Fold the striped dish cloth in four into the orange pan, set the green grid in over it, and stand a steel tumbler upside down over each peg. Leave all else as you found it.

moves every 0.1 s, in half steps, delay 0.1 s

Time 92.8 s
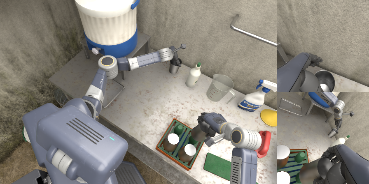C559 R579693320500600501473499596053t515513624i521581625m504581625r488574622l473576609e580665222 L568717447557582506512500401096t515512623i521394624m504394625r488393621l472395602e466674392

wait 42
R499510498e500498500 L498512497
R498526497 L497528499
R496548498 L497546499
R497568499 L497558499
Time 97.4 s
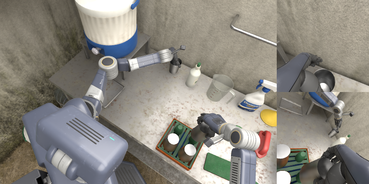C559 R579696320500600501473499596053t515513624i521581625m504581625r488574622l473576609e580665221 L568720447557582507512500401096t515512623i521394624m504394625r488393621l472395602e466675392

R498574497e498542492 L499548498
R498570497e497536495 L499530498
R498556497e497532499 L496514498
R498542497e497526499
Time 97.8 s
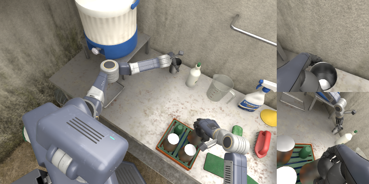C559 R579712320500600501474499596053t515513624i521581625m504581625r488574622l473576609e579674219 L568730448557582506512500401096t515512623i521394624m504394625r488393621l472395602e467681391

R499526498e498516501
R497514499e499510503
R499506498e499508503
Re500502504
